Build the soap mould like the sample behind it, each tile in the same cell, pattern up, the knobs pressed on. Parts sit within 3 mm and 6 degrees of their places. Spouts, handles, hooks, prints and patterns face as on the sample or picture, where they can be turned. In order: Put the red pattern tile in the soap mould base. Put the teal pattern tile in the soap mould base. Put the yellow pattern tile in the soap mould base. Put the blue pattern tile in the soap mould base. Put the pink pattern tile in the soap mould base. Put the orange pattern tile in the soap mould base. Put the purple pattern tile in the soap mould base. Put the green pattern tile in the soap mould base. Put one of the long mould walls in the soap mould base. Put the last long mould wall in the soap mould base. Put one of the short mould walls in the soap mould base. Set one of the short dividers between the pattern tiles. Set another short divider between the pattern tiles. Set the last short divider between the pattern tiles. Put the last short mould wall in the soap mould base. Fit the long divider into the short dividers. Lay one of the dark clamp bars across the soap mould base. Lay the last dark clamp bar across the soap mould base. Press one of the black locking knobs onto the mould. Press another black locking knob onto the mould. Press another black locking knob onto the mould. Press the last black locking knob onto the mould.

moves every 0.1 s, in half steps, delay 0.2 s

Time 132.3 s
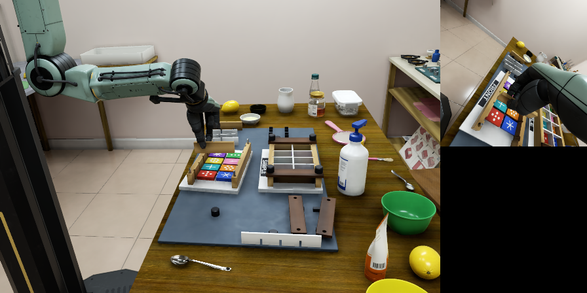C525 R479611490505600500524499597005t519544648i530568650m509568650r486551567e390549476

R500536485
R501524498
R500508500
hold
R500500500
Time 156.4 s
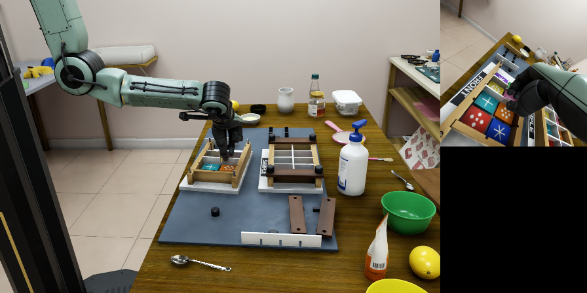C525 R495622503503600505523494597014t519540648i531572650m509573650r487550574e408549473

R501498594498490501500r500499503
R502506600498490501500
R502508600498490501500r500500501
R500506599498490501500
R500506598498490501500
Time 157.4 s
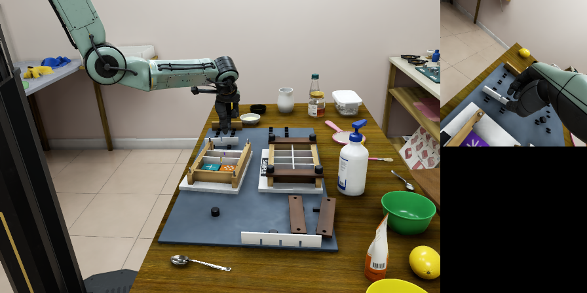C525 R495624549500600499507501600014t519540648i531572650m509573650r487548580e422546485

hold
hold
hold
R500516500
R500530500
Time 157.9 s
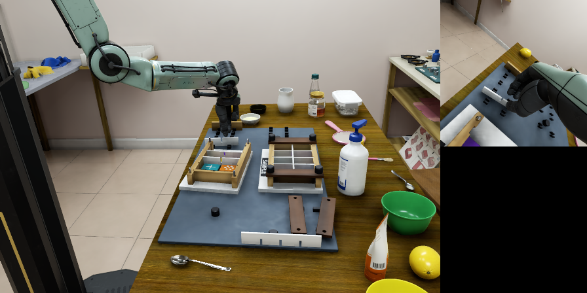C525 R495626549500600500506500600014t519540648i531572650m509573650r487548580e423546485

R502534501
R502530501
R500518500
hold
hold
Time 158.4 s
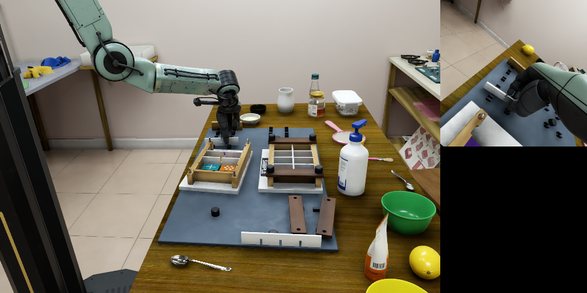C525 R495634549499600500506500600014t519540648i531572650m509573650r487548580e426545486

hold
hold
R500502500t500503500i500497500m500496500
Rt500504500i500496500m500495500
Rt500504500i500496500m500494500
R500500500t500504500i500495500m500494500
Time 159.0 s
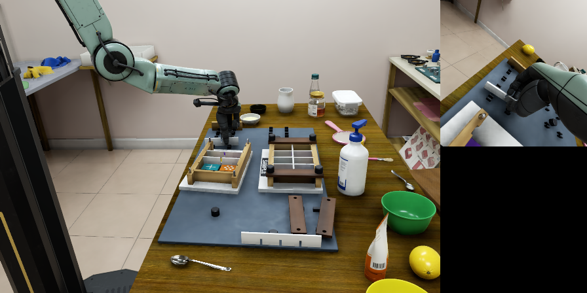C525 R495634549500600500506500600011t519541649i531571650m509571650r487548580e426545486

Rt500504500i500495500m500494500
Rt500504500i500495500m500495500
Rt500501500i499499500m500498499
R500496500t500505498i499499499m499497498r500500499
R500478500t501511496i498497498m499495497r500500496
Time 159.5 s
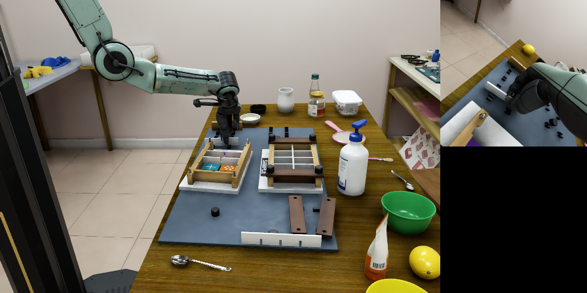C525 R495634550500600500506500600001t519545649i531565650m509565651r487548580e426545486

R500458500t501513495i499495498m499494497
R498446499i499494498r500500496
R499442498r500500497
R499438489m499494497r500500497
R499442475500502500500r500500497
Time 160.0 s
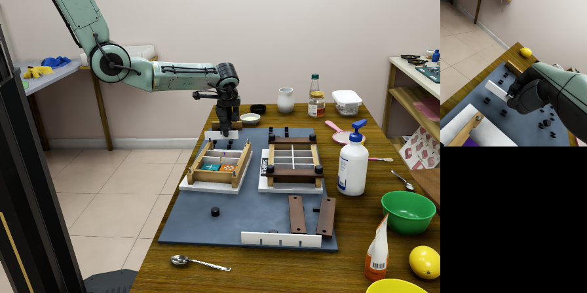C525 R495624549500600500506500600000t520546648i531565650m508564650r487548575e422546484

R497460443498506499500r500501497
R495482412498508499500
R494496395501508498500m500494497r500501497
R494502393501510498500
R494504393498510499500
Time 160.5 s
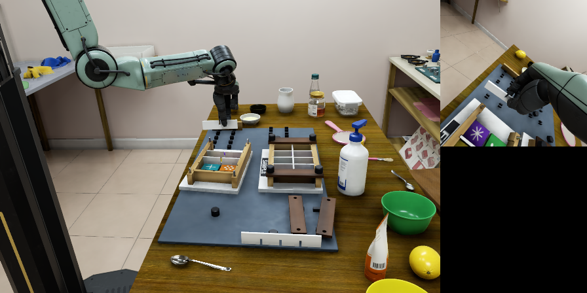C525 R495613535501600500511500599000t519546648i531565650m508564650r487549571e412548478

R495504391496510499500r500501498
R495504391496510499500
R494506393498508499500
R496510401499508498500
R496516416498508499500
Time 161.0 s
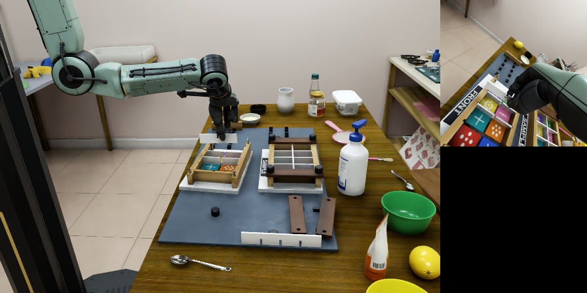C525 R493613505503600500520499598000t519546648i531565650m508564650r487551568e404549474

R497526449
R499532481
R501524498
R500510500498500499500
hold
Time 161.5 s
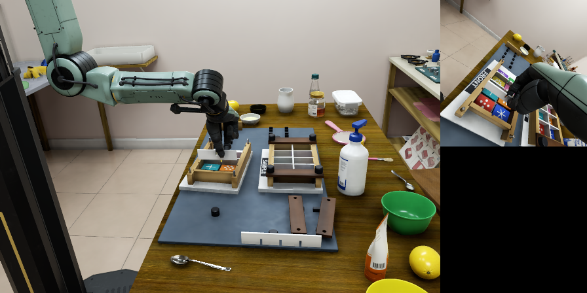C525 R492619490503600500524499597000t519546648i531565650m508564650r487551567e404549473

hold
R500484500
R500472500502498501500
R500488500506494500500
R501512498510492501500
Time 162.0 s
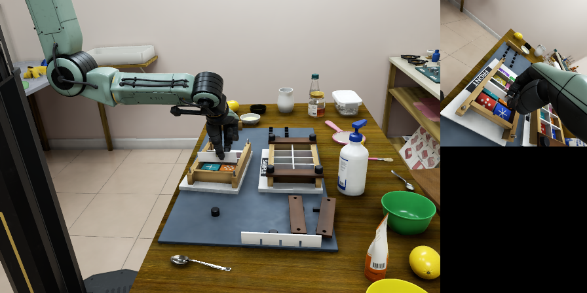C525 R492617490504600499524500597000t519546648i531565650m508564650r487551567e404549473

R499520498510494501500
R501516498508496500500
hold
hold
hold
